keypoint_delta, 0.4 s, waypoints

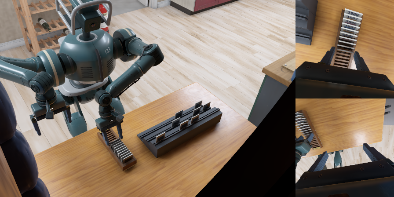R -336 767 703, 0 100 0, -82 0 -58, 110. L -121 941 786, 20 94 -28, -81 0 -58, 59. Base. Camera 1772, 2 66 75, 100 -3 0

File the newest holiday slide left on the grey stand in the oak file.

R500500500 L574470538 B500500500
